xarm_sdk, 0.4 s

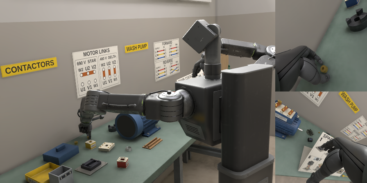R 382 -265 302, 0 0 -100, 100 0 0, 81, tips 13 -10 103, 18 89 104, 3 90 105, -11 90 102, -24 88 86. L 681 302 14, 0 0 -100, -98 17 0, 20, tips 13 -17 104, 13 -62 105, 5 -37 62, -8 -34 55, -18 -34 49. Base. Camera -687 822 599, 82 -52 -23, -55 -84 -7
right.set_servo_cartesian([382.0, -265.5, 302.0, -179.9, 0.0, 90.0])
right.set_gripper_position(850)
right.move_thumb(12.6, -10.4, 103.3)
right.move_index(17.7, 89.0, 104.3)
right.move_middle(3.3, 89.6, 105.3)
right.move_ring(-10.5, 89.9, 102.2)
right.move_little(-23.7, 87.9, 85.8)
left.set_servo_cartesian([681.5, 302.3, 14.1, 179.8, 0.0, -100.0])
left.set_gripper_position(207)
left.move_thumb(12.8, -17.2, 104.4)
left.move_index(12.9, -61.8, 105.2)
left.move_middle(5.5, -37.1, 61.8)
left.move_ring(-8.5, -33.5, 55.3)
left.move_little(-18.5, -33.7, 48.9)
base.move(0.0, 0.0, 0.0)

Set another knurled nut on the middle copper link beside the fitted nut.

right.set_servo_cartesian([382.0, -265.4, 302.0, -179.9, 0.1, 90.0])
left.set_servo_cartesian([681.4, 302.4, 14.1, 179.8, 0.0, -100.0])
left.set_gripper_position(113)
left.move_thumb(12.8, -24.1, 104.5)
left.move_index(12.9, -55.1, 105.3)
left.move_middle(5.5, -37.1, 61.9)
left.move_little(-17.9, -33.2, 49.5)
